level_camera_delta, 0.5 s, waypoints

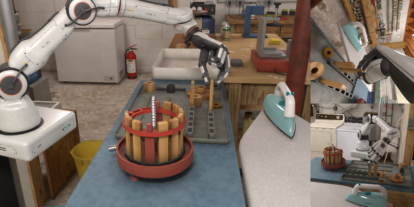R 213 385 1161, -12 79 -60, 98 -1 -20, 7, tips 21 51 177, 34 79 178, 10 81 178, -14 59 80, -31 59 73. Base. Camera 538, -1 38 93, 100 2 0

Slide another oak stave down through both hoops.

R478459478500502500493t502512496i498493497m499494497r499502499l500500500 B500500500
